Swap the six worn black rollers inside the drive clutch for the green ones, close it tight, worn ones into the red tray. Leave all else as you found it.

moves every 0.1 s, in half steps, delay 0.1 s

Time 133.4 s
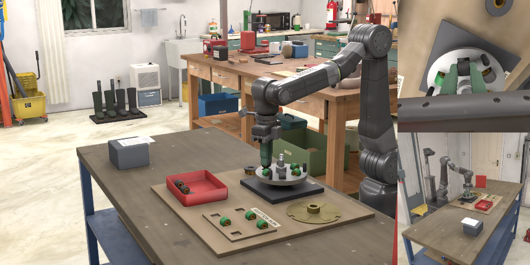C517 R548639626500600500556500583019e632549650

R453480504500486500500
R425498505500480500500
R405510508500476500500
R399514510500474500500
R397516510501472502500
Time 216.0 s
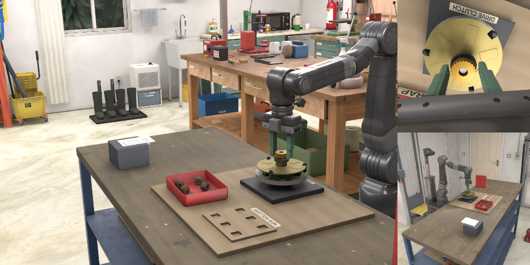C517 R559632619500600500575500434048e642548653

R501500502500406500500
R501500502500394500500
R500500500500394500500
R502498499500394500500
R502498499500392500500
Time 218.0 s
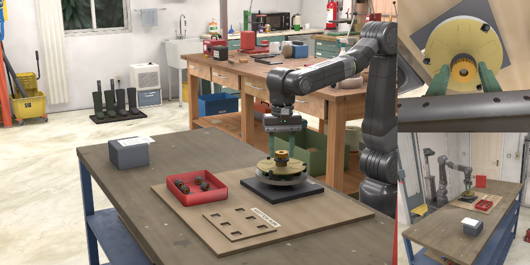C517 R559632619499600500401500486048e642548653

R500500500500392500500
R500500500500392500500
R502498501500392500500
R502498501500392500500
R500500500500394500500
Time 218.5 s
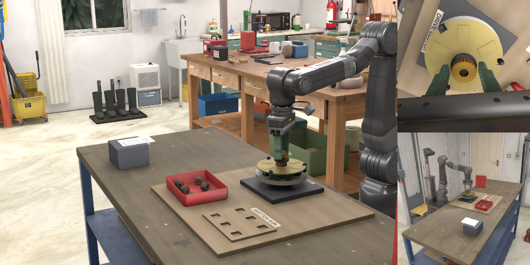C517 R559632619500600500461500408048e642548653

R500500500500394500500
R501500502498400501500
R502498501498438501500
R502498501500478500500
hold
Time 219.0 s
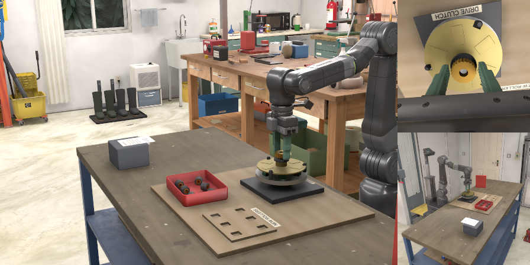C517 R559632619500600499538499407048e642548653

R500500500500502500460
R500500500500502500460
R500500500500500500460
hold
R502500499500500500461
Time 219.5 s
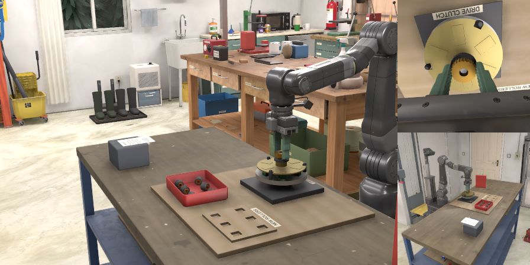C517 R559632619500600500538500407039e641548653

hold
R502500499500502500500
R502500499500516500500
R502502499500536500500
R502502499500568500500
R502502499500594500500
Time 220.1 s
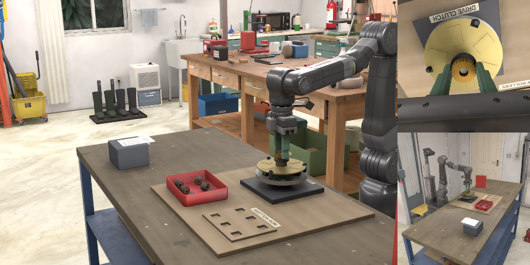C517 R559632619500600500525500403039e641548653

R502502499500606500500
R502502499500608500500
R502502501500608500500
R502502501500608500500
R502502501500608500500
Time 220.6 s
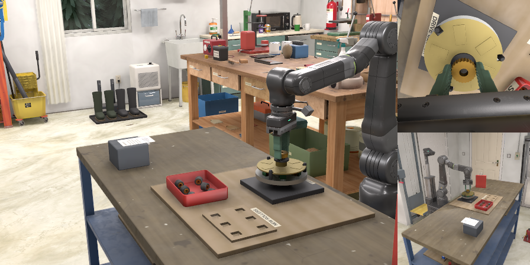C517 R559632619500600500434500424039e642548653

R502502501500608500500
R502502501500608500500
R502502501500608500500
R502502501500608500500
R502502501500608500500
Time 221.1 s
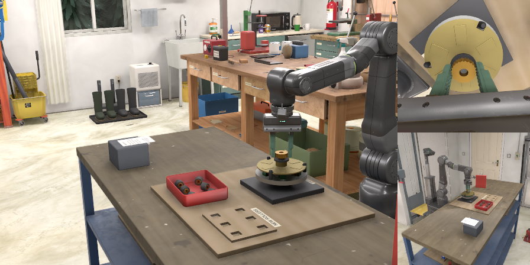C517 R559632619499600500401499517039e642548653

R502502501499610498500
R502502501499610498500
R504502501499608498500
R504500501499608498500
R504500501499608498500
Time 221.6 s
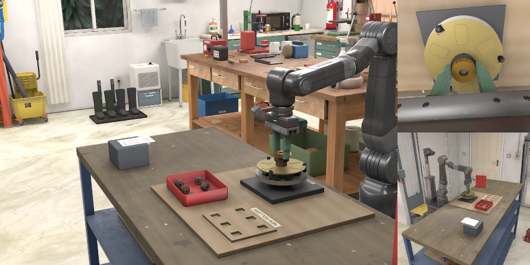C517 R559633619500600501464499593039e641548652

R504500501500608500500
R504500501500608500500
R504500501498608501500
R504500501498610501500
R504500499498610501500
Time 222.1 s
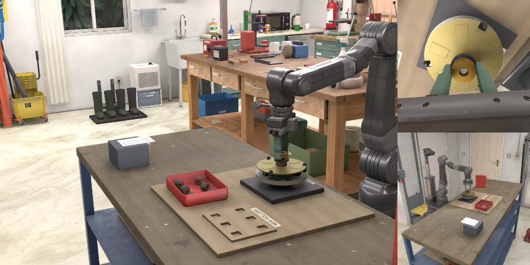C517 R559633619500600501561499579039e641548652

R504500499498608501500
R504500499498608501500
R502500499498608501500
R502500499500608500500
R502500499500608500500
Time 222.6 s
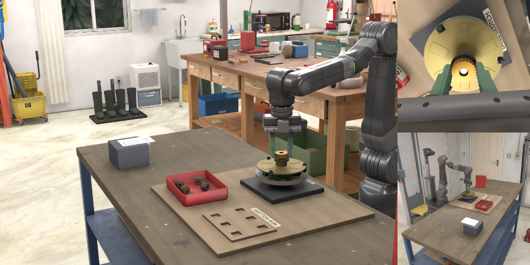C517 R559633619500600500599500488039e641548652

R502500499500600500500
R502500499500562500500
hold
hold
R502500499500500500500
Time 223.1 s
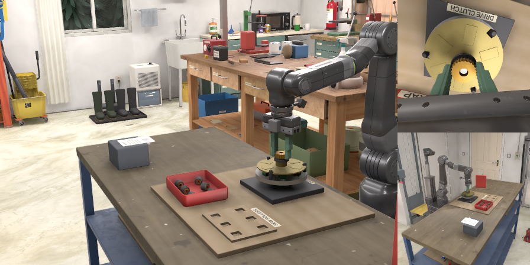C517 R559633619500600500569500427039e641548652

hold
R502500499500500500510
R502500499500500500508
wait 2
R502498501500498500500
R501496502500484500500
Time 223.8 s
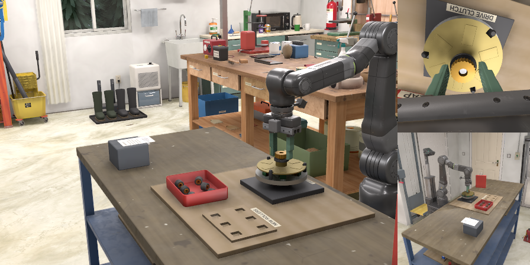C517 R559633619500600500569500427047e641548652

R501496502500464500500
R500498500500434500500
R502498499498406501500
R502498501498394501500
R501498502501394502500
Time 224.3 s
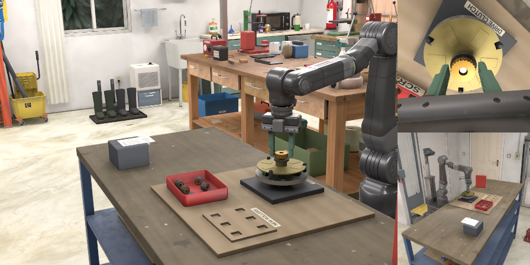C517 R559632619501600500595499468047e641548652

R501500502501394502500
R502500499500392500500
R502500499500392500500
R500500500500392500500
R501498502500392500500
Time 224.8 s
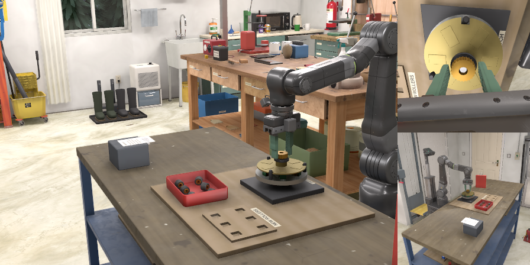C517 R559632619500600500576500565047e642548653

R501498502500394500500
R502500501500394500500
R502500499500392500500
R500500500500392500500
R501500502500392500500
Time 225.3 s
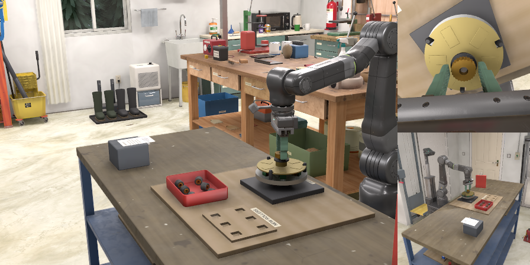C517 R559632619500600500484500599047e642548653

R501500502500392500500
R502498499501394502500
R502498499501394502500
R502500501500392500500
R501500502500392500500
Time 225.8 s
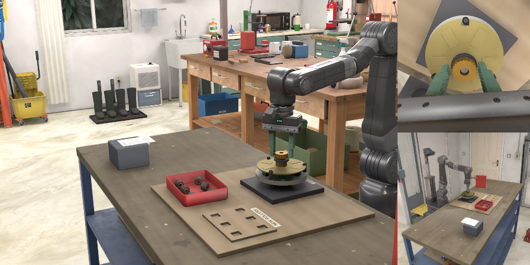C517 R559632619499600500407499537047e642548653

R500500500500392500500
R500498500500394500500
R501498502500394500500
R501500502500392500500
R502500499500392500500
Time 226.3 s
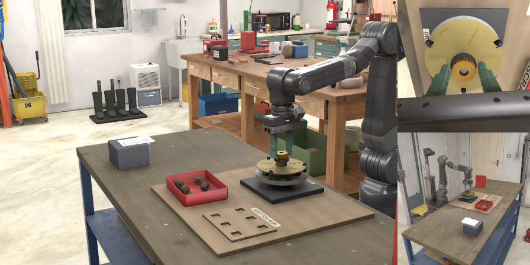C517 R559632619500600500420500439047e642548653

R502500499500392500500
R502498501498392501500
R501498502498394501500
R501500502501402502500
R500500500501438502500
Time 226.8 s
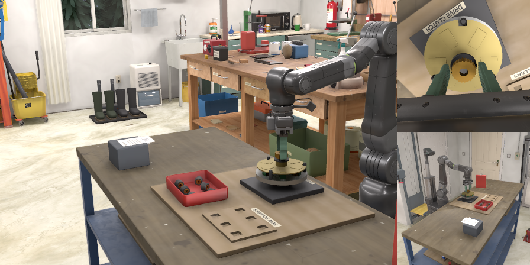C517 R559632619500600499511499401047e642548653

R502500499500478500500
hold
R501500502500500500460
R501498502500500500460
R502498499500502500460
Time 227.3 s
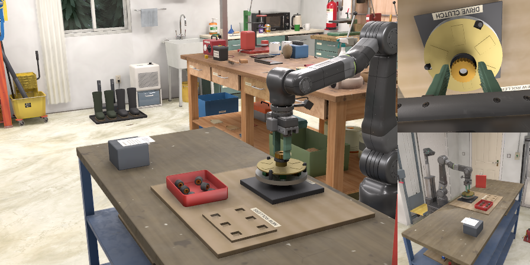C517 R559632619500600500538500408047e642548653

R502500499500502500460
R502500499500502500490
R502506499500516500490
R502512499500536500490
R502514499500564500500
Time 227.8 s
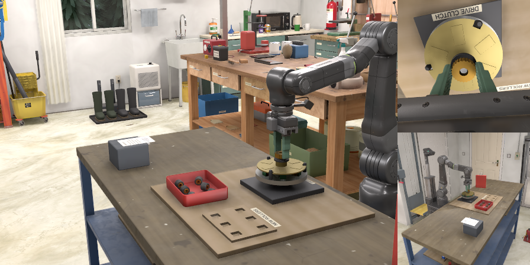C517 R559632619500600500533500406038e642548653

R502514499500588500500
R502514499499600498500
R502514499499602498500
R502512499499602498500
R502512501500602500500
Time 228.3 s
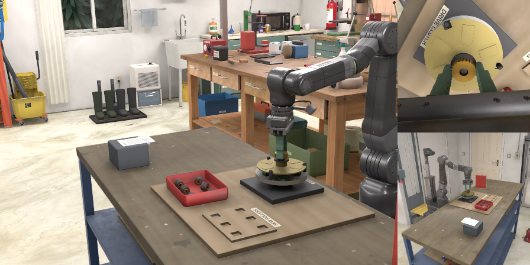C517 R559632619500600500456500410038e641548653

R502512501500602500500
R502512501500602500500
R502512501498602501500
R502512501498602501500
R502512501499602498500
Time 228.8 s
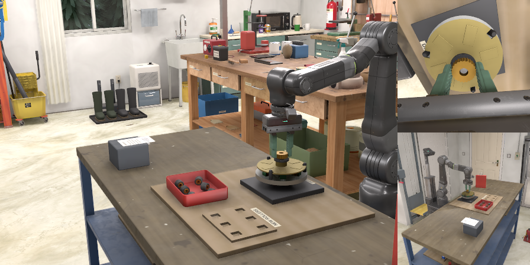C517 R559632619499600500401499485038e642548653

R502512501499602498500
R502512501499602498500
R502512501499602498500
R504512501499602498500
R504512501499602498500
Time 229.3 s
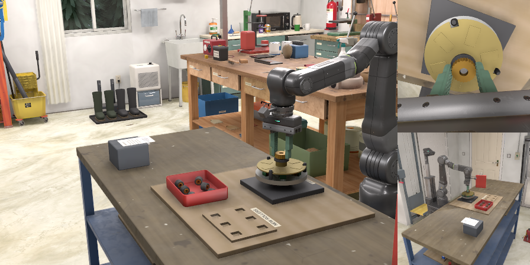C517 R559632619499600500432499573038e642548653

R504512501499604498500
R504512501498604499500
R504510501498606499500
R502508501501606498490
R501506502499606498490
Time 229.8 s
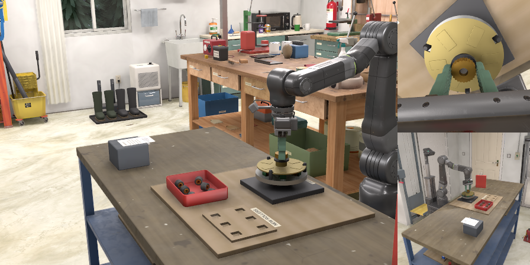C517 R559633619499600500520500598039e642548653

R501506502499608498490
R502504501500608500500
R502504501500598500500
R501502502500564500500
R501502504500526500500
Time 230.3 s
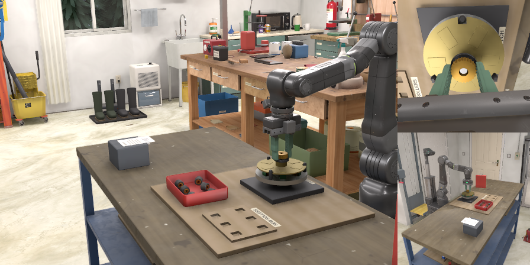C517 R559634618500600500591500542040e641548652

hold
hold
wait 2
R503506503500520500500
R503508503500540500500
R503508503499566498500
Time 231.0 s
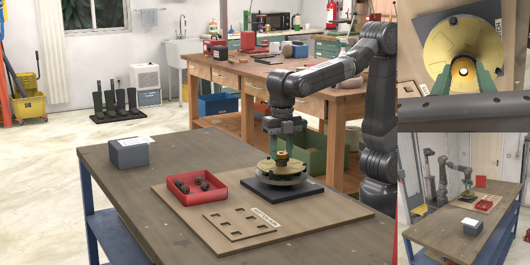C517 R559634618500600500596500528039e641548652

R502508501500582500500
R503506503500560500500
hold
hold
hold
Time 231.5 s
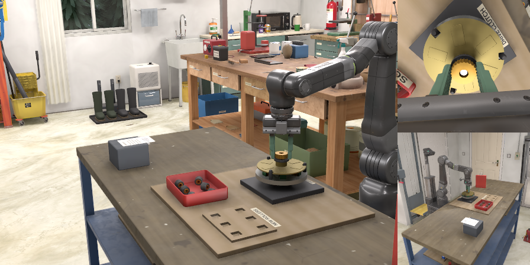C517 R559634619500600500599500483039e641548652

R502502499500504500500
R502498499500500500527
hold
hold
hold
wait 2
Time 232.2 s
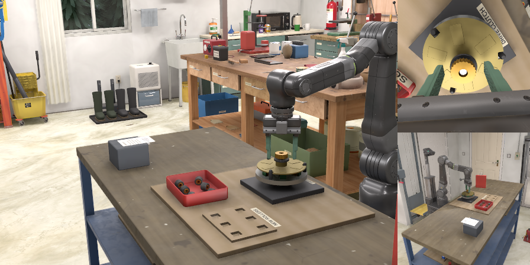C517 R559634619500600500599500483066e641548652

R502496501
R502474501500498500500
R502448501500494500500
R507424504500482500500
R514408507500470500500
R521404509500464500500
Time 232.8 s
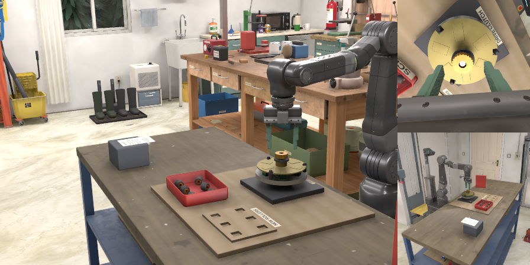C517 R560623619500600500599500490066e644548654

R523410510500466500500
R519430510500474500500
R514454507499482498500
R507476502
hold
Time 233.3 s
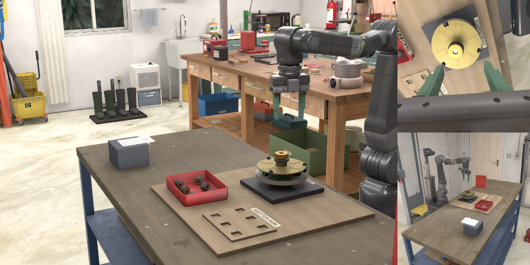C517 R565602621500600500598500517066e650547658

hold
hold
hold
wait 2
R501502502
hold
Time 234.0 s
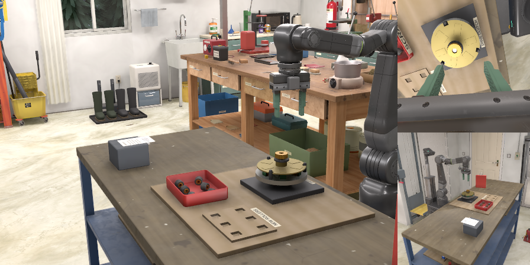C517 R565601621501600500598499518066e650547658

hold
hold
hold
hold
hold
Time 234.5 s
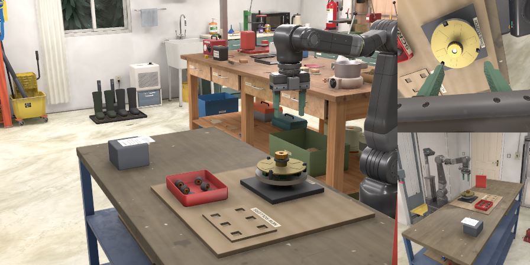C517 R565601621501600500598499518066e650547658

hold
hold
hold
hold
hold
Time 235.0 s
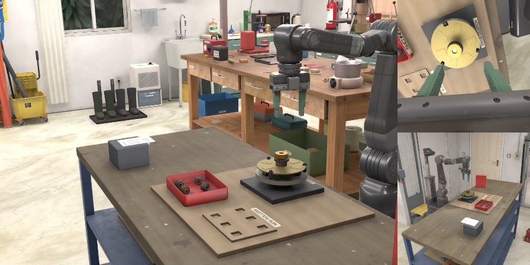C517 R565601621501600500598499518066e650547658

done
